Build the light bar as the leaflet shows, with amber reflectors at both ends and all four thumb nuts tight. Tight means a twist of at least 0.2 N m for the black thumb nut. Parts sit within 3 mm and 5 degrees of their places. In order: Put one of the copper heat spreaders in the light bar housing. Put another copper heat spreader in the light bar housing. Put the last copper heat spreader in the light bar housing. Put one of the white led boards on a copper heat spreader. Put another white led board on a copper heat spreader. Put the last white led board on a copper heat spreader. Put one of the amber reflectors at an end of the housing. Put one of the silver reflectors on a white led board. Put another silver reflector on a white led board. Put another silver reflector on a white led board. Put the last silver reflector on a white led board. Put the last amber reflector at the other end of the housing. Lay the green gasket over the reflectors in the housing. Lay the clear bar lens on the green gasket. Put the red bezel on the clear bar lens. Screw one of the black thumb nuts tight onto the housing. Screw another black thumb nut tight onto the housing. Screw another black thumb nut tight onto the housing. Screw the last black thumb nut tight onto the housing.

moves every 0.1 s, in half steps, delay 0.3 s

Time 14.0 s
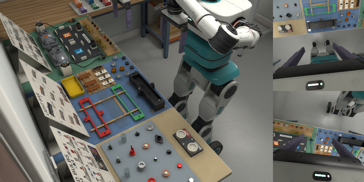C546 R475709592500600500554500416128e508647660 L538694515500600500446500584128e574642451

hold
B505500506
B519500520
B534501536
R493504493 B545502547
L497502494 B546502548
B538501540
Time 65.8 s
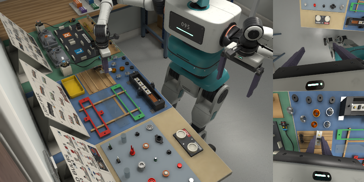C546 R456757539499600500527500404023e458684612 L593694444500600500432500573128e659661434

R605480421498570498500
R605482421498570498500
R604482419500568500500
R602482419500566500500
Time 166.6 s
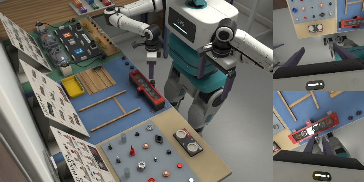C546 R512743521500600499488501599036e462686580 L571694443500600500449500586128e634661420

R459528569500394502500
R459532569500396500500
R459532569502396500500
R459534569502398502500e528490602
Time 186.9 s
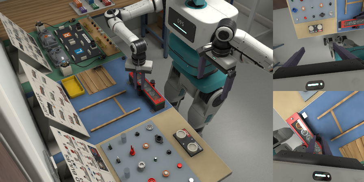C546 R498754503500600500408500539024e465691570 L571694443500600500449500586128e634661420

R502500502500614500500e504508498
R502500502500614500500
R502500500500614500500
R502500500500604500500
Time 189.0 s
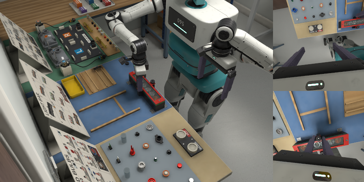C546 R498753503500600501464499593031e466692570 L571694443500600500449500586128e634661420

R500500500502388498500
R500500500500386498500
R500500500500386500500
R500500500500386500500
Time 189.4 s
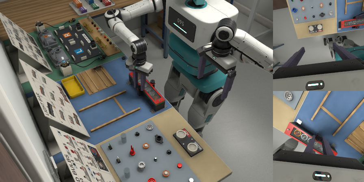C546 R498753503499600501406499534031e465689570 L571694443500600500449500586128e634661420

R500500500500386498500
R500500500502388498500
R500500500500388500500
R500500500500386500500
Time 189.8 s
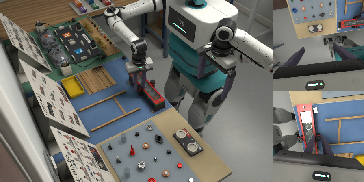C546 R498754503499600500413500451031e465686570 L571694443500600500449500586128e634661420

R500500500500386500500
R500500500502388500500
R500500500502388500500
R500500500500386498500
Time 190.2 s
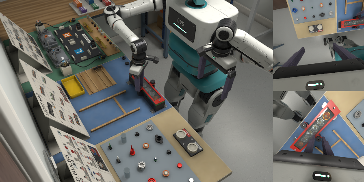C546 R498754503499600500480500402031e465684570 L571694443500600500449500586128e634661420

R500500500500386498500
R500500500502394500483
R500500500500434500500
R500500500500478500500
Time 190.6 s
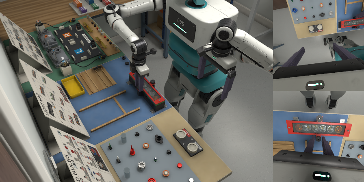C546 R498754503500600500561500421031e464682570 L571694443500600500449500586128e634661420

hold
hold
R500500500500500500500
R500500500500508500500
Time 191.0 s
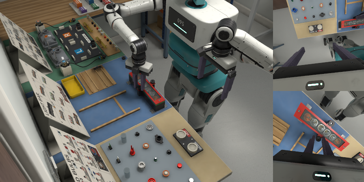C546 R498754503500600501587500451024e464681570 L571694443500600500449500586128e634661420

R500500500500548500500
R500500500500590500500
R500500500500608502500
R500500500500612502500
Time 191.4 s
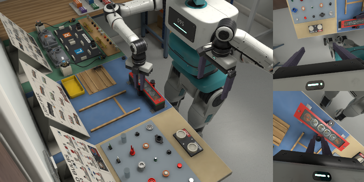C546 R498754503500600501583500445024e464682570 L571694443500600500449500586128e634661420

R500500500500614500500
R500500500500614500500
R500500500498612502500
R500500500498612502500
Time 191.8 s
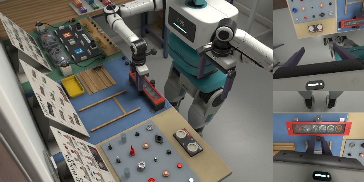C546 R498754503500600501517501402024e465684570 L571694443500600500449500586128e634661420

R500500500500614500500
R500500502500614500500
R500500502498614500500
R500500502500612500500
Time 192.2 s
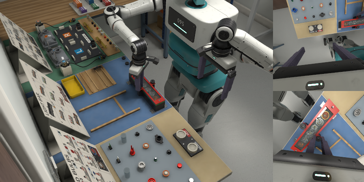C546 R498754503499600501437500422024e465686570 L571694443500600500449500586128e634661420

R500500502500612500500
R500500502500614502500
R500500502500614502500
R500500502500610500500
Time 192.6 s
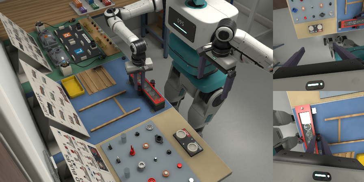C546 R498754503500600500400500496024e465689570 L571694443500600500449500586128e634661420

R500500500500602500500
R500500500500594502500e502504498
R500500500500590502500
R498500500500588502500
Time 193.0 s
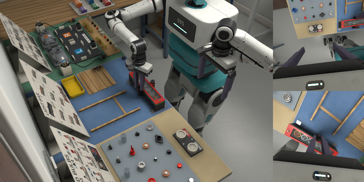C546 R498754503500600500431500572023e466692570 L571694443500600500449500586128e634661420

R498500500500588500500
R498500500500590500500
R500500500500590500500
R500500500500584500500
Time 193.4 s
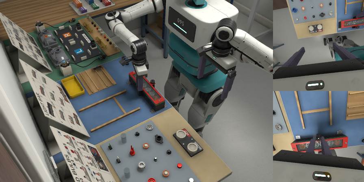C546 R498754503500600500490500599023e466694570 L571694443500600500449500586128e634661420

R502500500500552500500
hold
hold
R500500500500500500500
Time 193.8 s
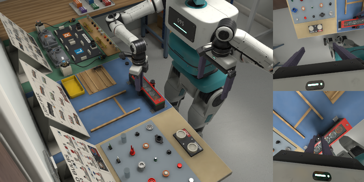C546 R498754503500600500550500587024e467696571 L571694443500600500449500586128e634661420

R500500500500500500510
hold
hold
hold
R500494502500498500500
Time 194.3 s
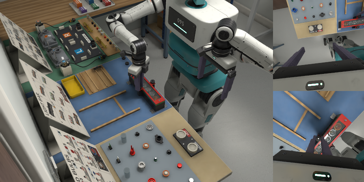C546 R498754503500600500552500585031e467696570 L571694443500600500449500586128e634661420

R499466506500482500500
R495436515500460500503e485450508
R487430546500432500500e472420541
R478442581500410500500e472430577
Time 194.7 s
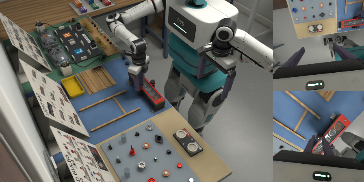C546 R498751504500600500547500588033e467695571 L571694443500600500449500586128e634661420

R472472601502396498500
R471500608502388498500
R473520605502386500500
R474530601502388500500
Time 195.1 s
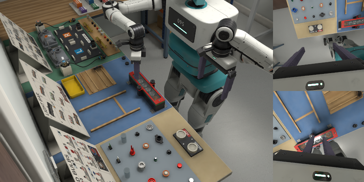C546 R494739519500600500486500599036e461682586 L571694443500600500449500586128e634661420

R474534597502390500500
R476536595502390500500
R475538593502394500500
R475538591502400500500
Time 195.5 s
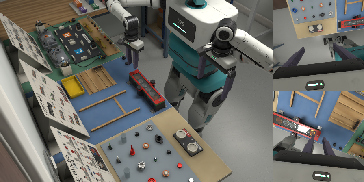C546 R488744541500600500417500555036e464684612 L571694443500600500449500586128e634661420

R475544593500402500500
R474552597500402500500
R480554578502420500500
R488550543502448500500
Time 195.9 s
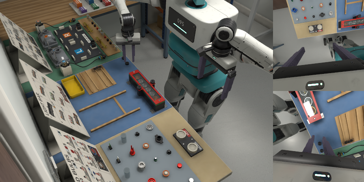C546 R483753561500600500402500482036e475684636 L571694443500600500449500586128e634661420

R494534517500474500500
R499514506500490502500
R500502502
hold
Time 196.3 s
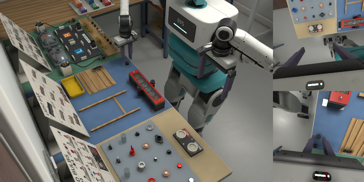C546 R480763572500600500418500443036e483683647 L571694443500600500449500586128e634661420

hold
hold
R500518498
R500534496
R500532498
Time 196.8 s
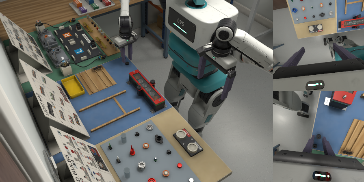C546 R480764573500600500419500442036e483683647 L571694443500600500449500586128e634661420

R498518500
R500508500
R500504500500500500481
hold
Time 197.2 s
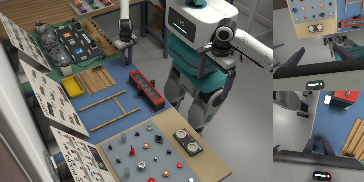C546 R480769572500600500419500442036e482685645 L571694443500600500449500586128e634661420

R500500500
hold
hold
hold
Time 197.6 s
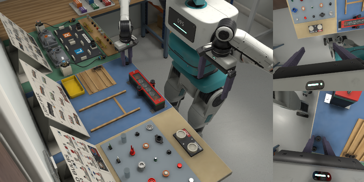C546 R479770572500600500419500442031e482685645 L571694443500600500449500586128e634661420

R500494500
R500468500500500500490
R502442496500496498500
R508426483500480498500
R518424462500458500500
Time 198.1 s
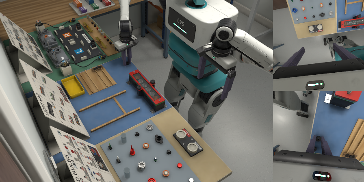C546 R480769572500600500419500442024e483684646 L571694443500600500449500586128e634661420

R535442428502434500500e438500426
R548462401502416500500e420510382
R555476386502404500500
R556486384500398498500
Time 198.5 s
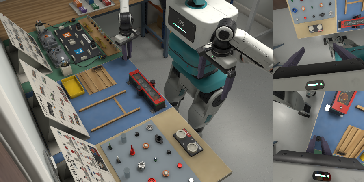C546 R482753566500600499434499425023e476682638 L571694443500600500449500586128e634661420

R555492386498394498500
R553492388498394500500
R553490390498392500500
R553490390498392498500
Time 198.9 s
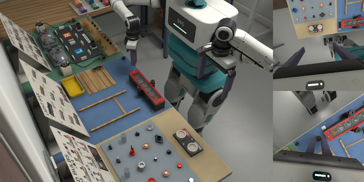C546 R494749542500600501502501400023e463686606 L571694443500600500449500586128e634661420

R555492390498392498500
R555492388498392498500
R554492384498396500500
R554492384496402500500
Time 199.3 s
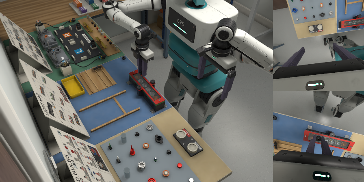C546 R505747518500600501574501433023e463685575 L571694443500600500449500586128e634661420

R553500390496414500500
R546510403498428500500
R530524435498450498500
R513532467496472498500
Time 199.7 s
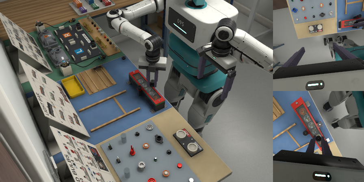C546 R518745493500600501600500503023e474682549 L571694443500600500449500586128e634661420

R503526488496488500500
hold
hold
hold
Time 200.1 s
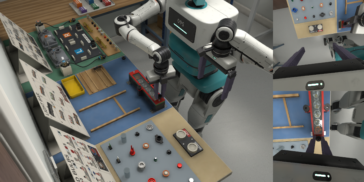C546 R523750481500600501594500535023e480684542 L571694443500600500449500586128e634661420

hold
R500502502
R500506502
R500508502500500498500
R500508500
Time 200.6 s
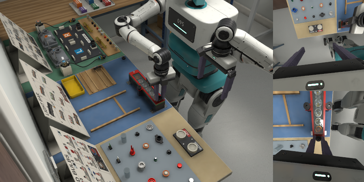C546 R523751481500600500593500536023e480684542 L571694443500600500449500586128e634661420

R500508500
R500508500
R500508500
R500508500
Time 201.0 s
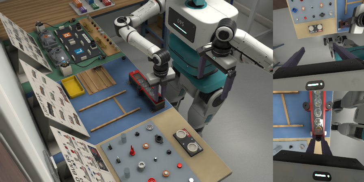C546 R523753481501600500593499536023e480685542 L571694443500600500449500586128e634661420

R500510500
R500500500
hold
hold
hold
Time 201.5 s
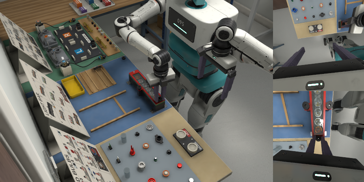C546 R524753481501600500593500536023e480685542 L571694443500600500449500586128e634661420

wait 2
R500500500502550500500
R500500500502600500500
R500500500500618500500
R500500500500618500500
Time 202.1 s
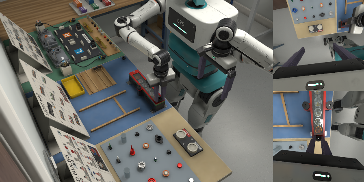C546 R523753481500600500595500531023e480686542 L571694443500600500449500586128e634661420

R500500500500618500500e502516502
R500500500500618500500
R500500500500618500500
R500500500500618500500
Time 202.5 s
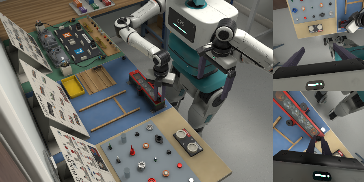C546 R523753481500600500585500447023e480688543 L571694443500600500449500586128e634661420

R500500500500618500500
R500500500500618500500e506522499
R500500500500618500500
R500500500500620500500
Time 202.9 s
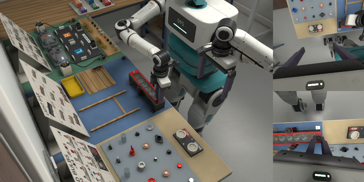C546 R523753481500600500512500401023e481691543 L571694443500600500449500586128e634661420

R500500500500620500500
R500500498500618500500e502506500
R500500498500618500500e500498500
R500500498500618500500
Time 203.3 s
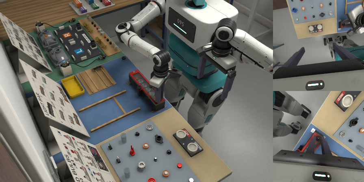C546 R523753481500600500430500429023e482695543 L571694443500600500449500586128e634661420

R500500498500618500500
R500500498500618500500e498496500
R500500498500620500500
R500500498500620500500
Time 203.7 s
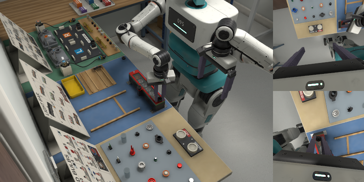C546 R523753481500600500400500510023e482696543 L571694443500600500449500586128e634661420

R500500498500618500500e498490498
R500500500500618502500
R500500500502618500500
R500500500502612500510
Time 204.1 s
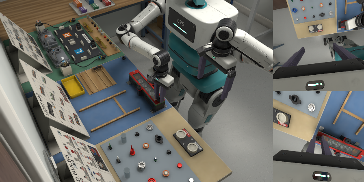C546 R524753481501600500446500584023e482696543 L571694443500600500449500586128e634661420

R500500500500570500508
R500500500500524500500
hold
hold
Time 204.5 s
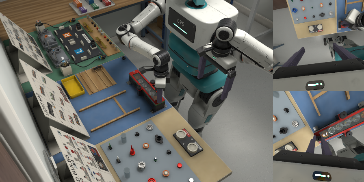C546 R524753481501600500525500597023e482698543 L571694443500600500449500586128e634661420

hold
R500500500500492500500
R500500500500454500500
R500500500500412500500
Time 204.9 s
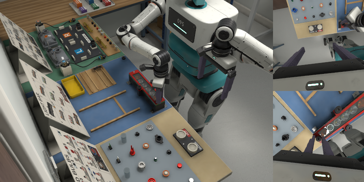C546 R523753481501600500529500596031e482698543 L571694443500600500449500586128e634661420

R498500500500392500500
R498500500500388500500
R500500500500388500500
R500500500500388500500
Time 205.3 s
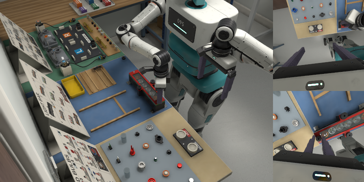C546 R524753481501600500485500599031e482694543 L571694443500600500449500586128e634661420

R502498500500388500500
R500500500500388500500
R500500500500388498500
R500500500500388498500
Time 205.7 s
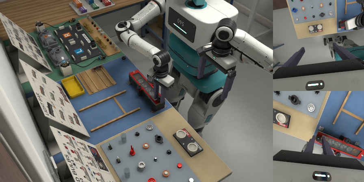C546 R523753481500600501416500554031e481690542 L571694443500600500449500586128e634661420

R500500500500388498500
R500498500500388500500
R500500500498390500500e498498502
R500500500500388498500
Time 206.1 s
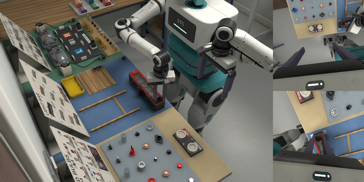C546 R523753481500600501404500473031e480687542 L571694443500600500449500586128e634661420

R500500500500388500500
R500500500500388500500
R500500500500388500500
R500500500500388500500
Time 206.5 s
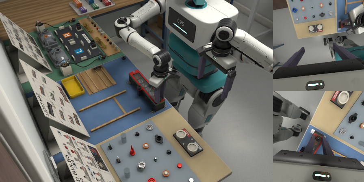C546 R523753481500600500456501410031e480685542 L571694443500600500449500586128e634661420

R500500500500388500500
R500500500500388498500
R500500500500390500500
R500500500500390500500
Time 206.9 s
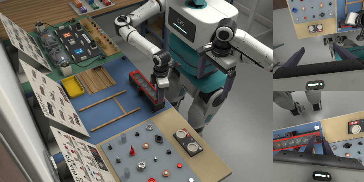C546 R523753481500600500539500408031e480683542 L571694443500600500449500586128e634661420

R502498500500388500500
R500500500500388500500
R500500500500388500500
R498500500500396500484
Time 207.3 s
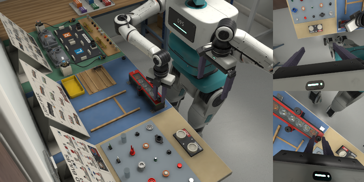C546 R524753481500600500594500467031e480681542 L571694443500600500449500586128e634661420

R500500500500434500500
R500500500
hold
hold
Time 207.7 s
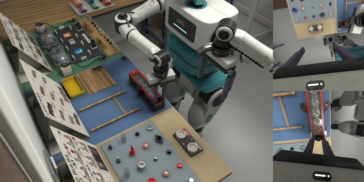C546 R523753481500600500590500543031e480680542 L571694443500600500449500586128e634661420

hold
R500500500500508500500
R500500500500546500500e500508500
R500500500500588500500
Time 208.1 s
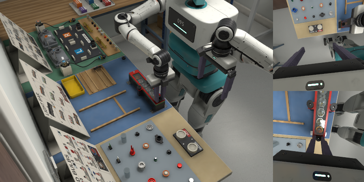C546 R524753481500600500588500547023e480680542 L571694443500600500449500586128e634661420

R500500500500608500490
R500500500500612500500
R500500500500612500500
R500500500500612500500
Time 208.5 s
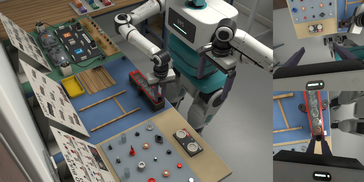C546 R523753481500600500600500504023e480681542 L571694443500600500449500586128e634662420

R500500500500612500500e502512500
R500500500502612500500
R500500500502612500500
R500500500500612500500
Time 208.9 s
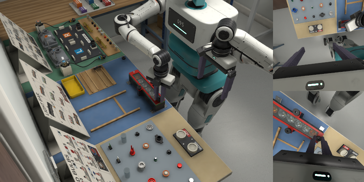C546 R523753481500600500569500428023e480683542 L571694443500600500449500586128e634661420

R500500500500612500500
R500500500500612500500
R500500500500612500500
R500500500500612500500
